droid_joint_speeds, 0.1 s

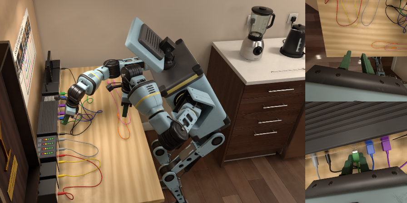R joints 117 3 -85 54 64 -77 54, 708 -16 52, 40 0 -91, -1 -100 0, 19. L joints 147 58 -71 113 115 -115 50, 410 287 320, 13 -3 -99, -22 -98 0, 31. Torso joints 333. Base. Camera 566 1364 1184, -20 -78 -59, -97 22 5

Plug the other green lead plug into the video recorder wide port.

[0.00, -0.07, 0.02, -0.19, 0.01, 0.04, -0.11, 0.91, 0.00, 0.00, 0.00, 0.00, 0.00, 0.00, 0.00, 0.72, 0.000, 0.000, 0.000, 0.00]
